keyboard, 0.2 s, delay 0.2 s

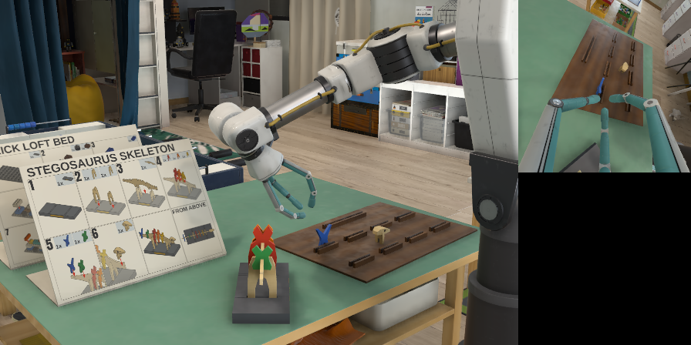R 97 490 1434, 55 76 34, 52 1 -86, 22, tips 0 -17 200, 15 9 199, -15 9 200. Base. Camera 1377, 0 27 96, 100 1 0

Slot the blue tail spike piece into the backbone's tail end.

> d9 f17 w9 i1 q3 l1
